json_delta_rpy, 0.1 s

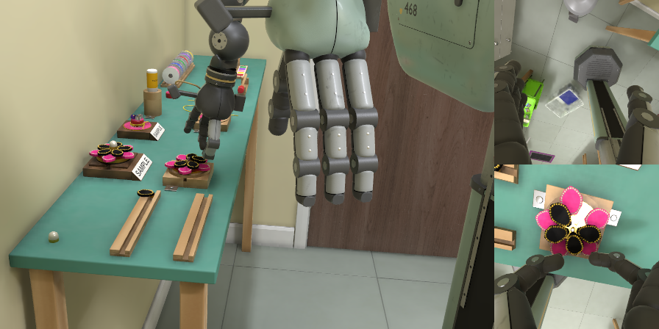R 379 -359 54, 19 -2 -98, -2 -100 2, 28, tips 0 -24 129, 23 102 130, 0 22 131, -23 101 131. L 405 268 311, 0 0 -100, 0 -100 0, 126, tips 0 76 145, 23 -74 147, 0 -74 147, -23 -74 147. Base. Camera 570 704 488, -24 -89 -39, -97 24 4

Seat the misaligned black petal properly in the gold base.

{"right": {"position": {"x": 0.7, "y": 0.3, "z": -0.9}, "rotation": {"roll": -0.4, "pitch": -0.4, "yaw": -0.2}}}
